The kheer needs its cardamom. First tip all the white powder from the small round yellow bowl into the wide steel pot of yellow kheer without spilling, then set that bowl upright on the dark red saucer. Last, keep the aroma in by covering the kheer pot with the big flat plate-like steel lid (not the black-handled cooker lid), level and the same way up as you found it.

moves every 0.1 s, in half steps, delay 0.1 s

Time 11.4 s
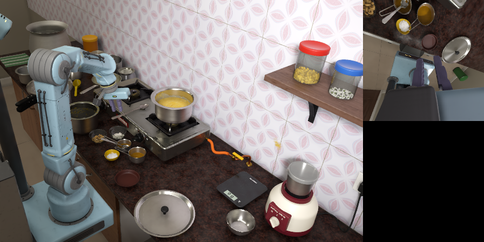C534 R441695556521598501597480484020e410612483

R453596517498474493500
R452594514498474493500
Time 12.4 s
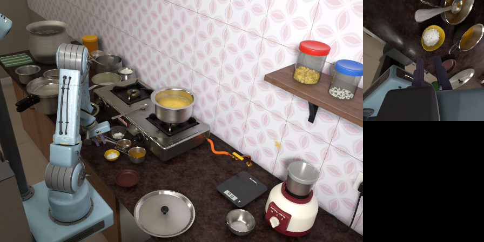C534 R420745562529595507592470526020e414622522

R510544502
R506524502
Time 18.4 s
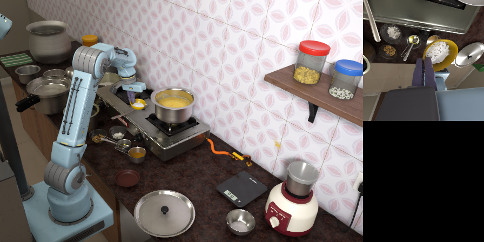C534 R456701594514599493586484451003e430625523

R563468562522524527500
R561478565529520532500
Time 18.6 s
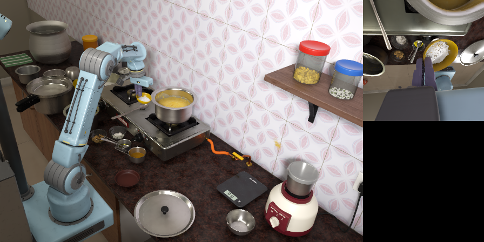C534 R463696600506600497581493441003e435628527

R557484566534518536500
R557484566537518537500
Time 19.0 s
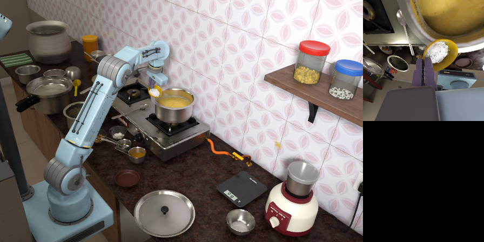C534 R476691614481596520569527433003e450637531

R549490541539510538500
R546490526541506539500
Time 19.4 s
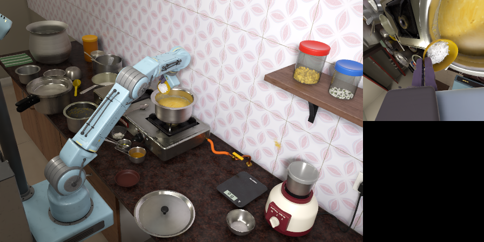C534 R487689623458578547551563441003e465647531

R534494495539502532500
R531494492536502530500
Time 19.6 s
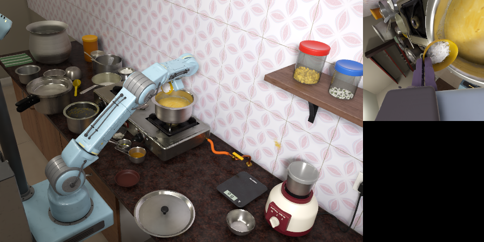C534 R491688624450564558542577451003e472650527

R525492490532500529500
R521492489531500526500
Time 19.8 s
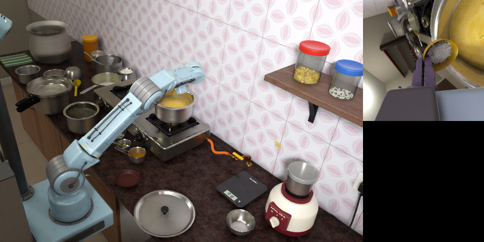C534 R495687623444550566532587462003e478653523

R518492485529500526500
R518488485529500526500
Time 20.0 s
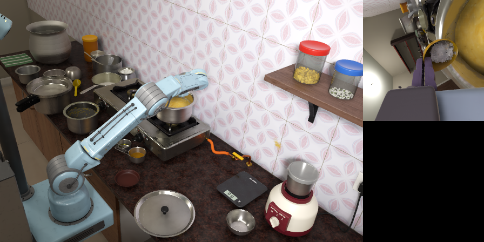C534 R497686622439536571523593472003e483657520

R516488487530500524500
R516484485530502524500
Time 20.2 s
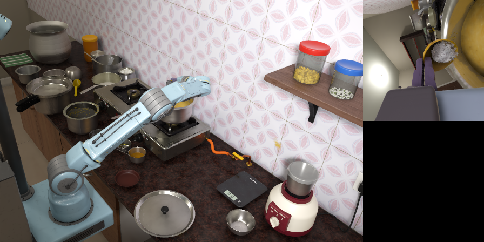C534 R499685620436522574514597483003e487660516

R515482482529500526500
R514480484530500524500
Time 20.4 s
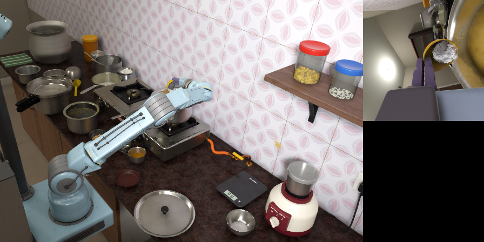C534 R501683619435508576505600494003e490663513

R514480484528500523500
R515476482529500526500
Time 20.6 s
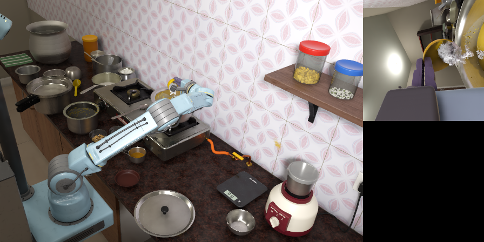C534 R502681617435494576496600505003e494667511

R514476484529500526500
R514476484529500526500e527548484
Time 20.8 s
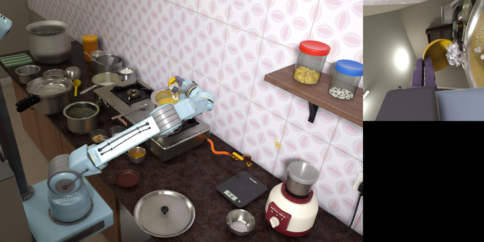C534 R504679615436480575487598515003e496671509

R513474483531500526500e525548486
R514474486530500524500
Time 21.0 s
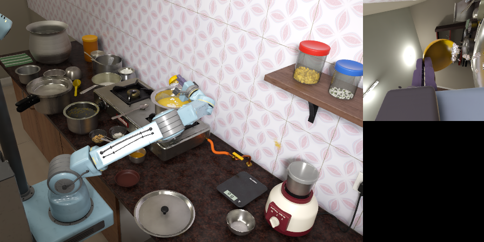C534 R505676613439466572477594526003e499676507

R510476489525500520500
R508482490518500515500
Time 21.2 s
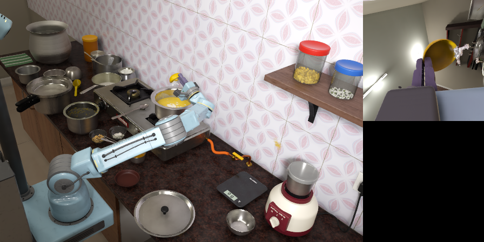C534 R507673612443453567469588536003e501680506

R505488493511500510500
hold
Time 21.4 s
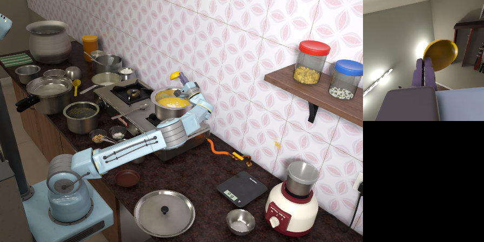C534 R508671611446444563464583542003e502683506

R500500500
R500500500500500500500
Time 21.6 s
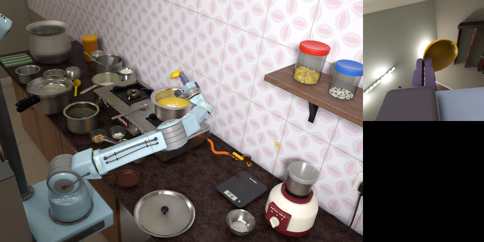C534 R508670610447442562462582544003e503684506

hold
hold
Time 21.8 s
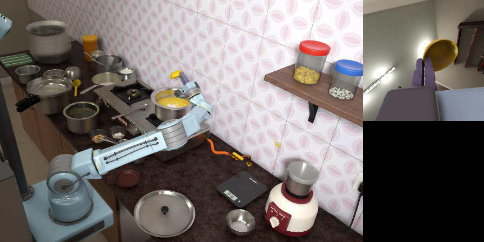C534 R508670610447442562462582544003e503684506

hold
hold
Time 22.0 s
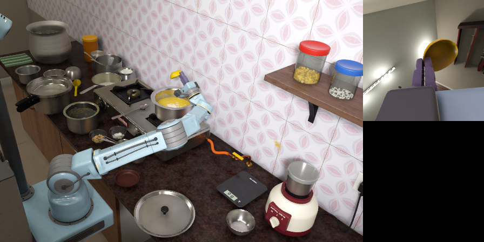C534 R508670610447442562462582544003e503684506

hold
R494502493494502498500
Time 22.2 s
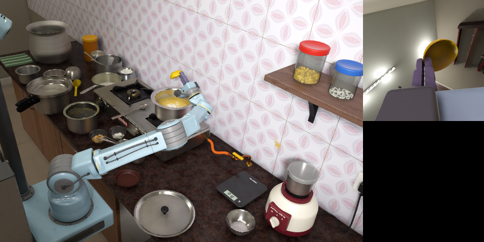C534 R508670610447442562462582544003e503684506

R484504486488504491500
R472504473480506484500
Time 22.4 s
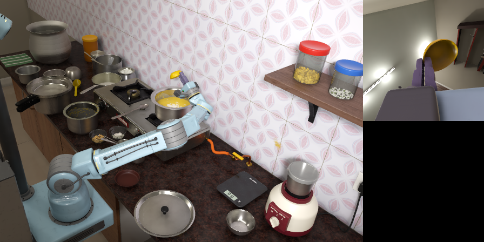C534 R507671610447443563463582543003e502683505

R461508462470506478500
R449510447459508472500
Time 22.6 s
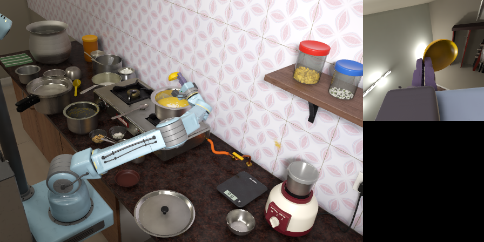C534 R505671607446451568468587538003e502677500

R441512440452510467500
R442514438452512467500
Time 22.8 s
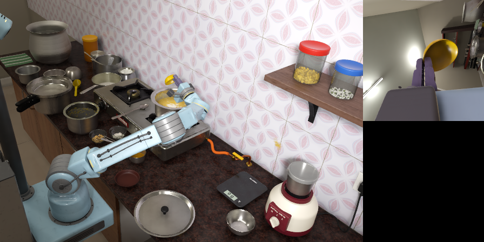C534 R499672602444467576478594525003e498665492

R445516441454512468500
R444520439452510467500
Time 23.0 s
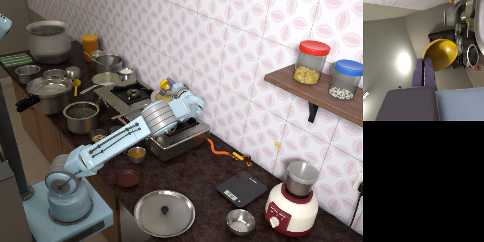C534 R493674595445488583491599509003e489650485

R444524437450510469500
R450540439450512473500
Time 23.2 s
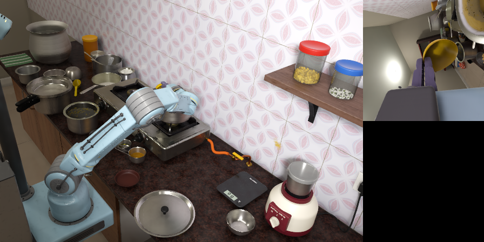C534 R487676588449509585503600491003e477637481

R453554438450512475500
R458570440447512481500
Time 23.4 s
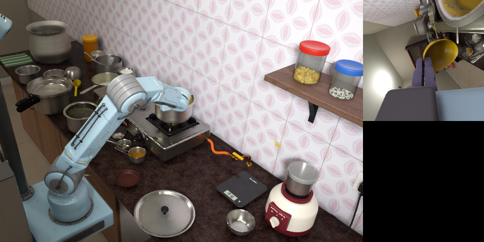C534 R482680582455530584512595472003e463627480

R460582440447512482500
R463588444448514485500
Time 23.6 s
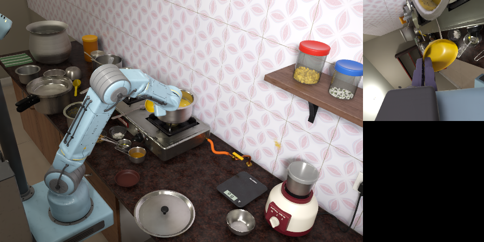C534 R477687575462549578517587454003e452621481

R462588441448514485500
R461590439448514485500
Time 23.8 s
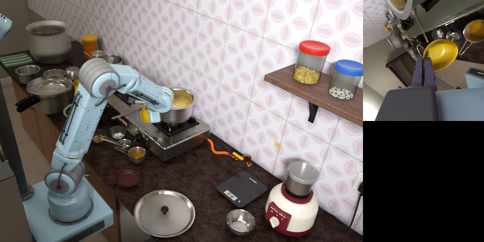C534 R473697568469565569519575437003e444618483

R462588437448514485500
R465584440447514487500
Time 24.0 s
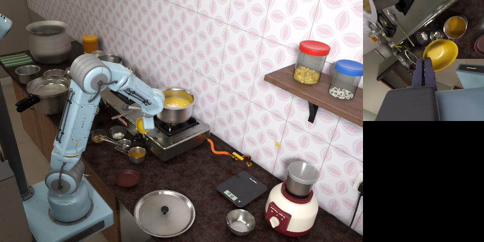C534 R469707561477579557519561423003e438616485

R464582442447514487500
R467578445452514486500
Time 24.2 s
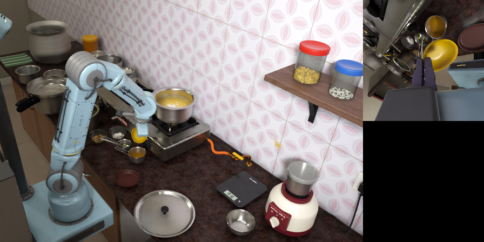C534 R465716555484589542517544412003e435615487

R468570448456512486500
R469572450455512488500
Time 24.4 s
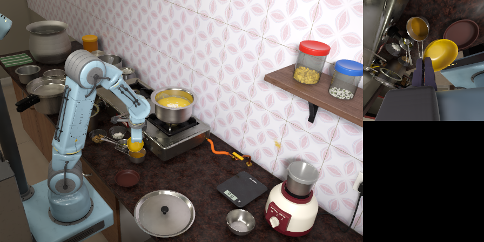C534 R462724549490596526514527405003e434615491

R474576456457512490500
R481578465460510492500
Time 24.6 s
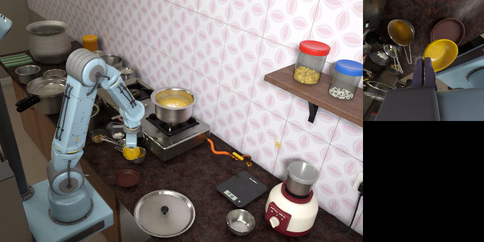C534 R458732543496599511510511401003e434616496

R489576479466508494500
R495570490472508496500
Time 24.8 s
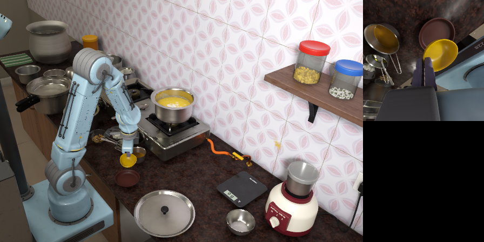C534 R456740539499600496507496400003e437619505

R500562496475506497500e532544580
R499550497481506499500e526540563
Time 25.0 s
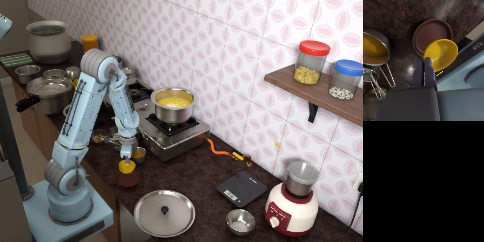C534 R456748538500599485504485401003e440624515

R500534500489504500500
R500520500494502500500
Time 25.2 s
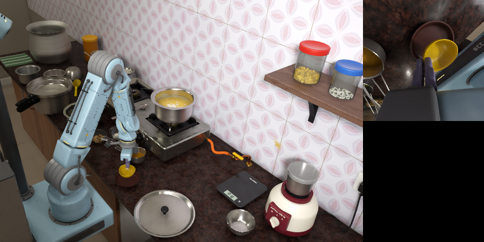C534 R455754537500598478502478402003e443628522

hold
hold
